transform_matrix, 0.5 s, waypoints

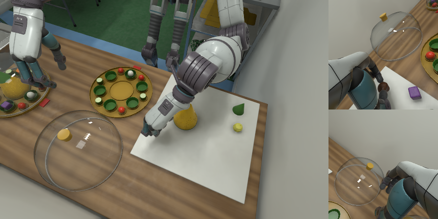R 840 -54 237, 0 0 -100, 100 9 0, 48, tips 21 24 153, 34 92 155, 9 92 154. L 824 274 72, 0 0 -100, -89 45 0, 12, tips 24 -34 134, 26 -78 136, 8 -55 79. Base. Camera 1049 360 624, -47 -15 -87, -35 94 3
right matrix: -0.088 0.996 0.002 0.840 0.996 0.088 -0.001 -0.054 -0.001 0.002 -1.000 0.237; gripper: 0.048; thumb: 0.021 0.024 0.153; index: 0.034 0.092 0.155; middle: 0.009 0.092 0.154
left matrix: -0.447 -0.895 0.000 0.824 -0.895 0.447 0.001 0.274 0.000 0.001 -1.000 0.072; gripper: 0.012; thumb: 0.024 -0.034 0.134; index: 0.026 -0.078 0.136; middle: 0.008 -0.055 0.079
base: 0.000 0.000 0.000

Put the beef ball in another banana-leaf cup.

right matrix: -0.088 0.996 0.003 0.839 0.996 0.088 0.000 -0.054 0.000 0.003 -1.000 0.237; thumb: 0.022 0.024 0.153; index: 0.034 0.092 0.154; middle: 0.009 0.092 0.155
left matrix: -0.647 -0.763 -0.001 0.743 -0.763 0.647 0.001 0.094 0.000 0.002 -1.000 0.074; gripper: 0.000; thumb: 0.025 -0.041 0.131; index: 0.027 -0.071 0.132; middle: 0.009 -0.055 0.079
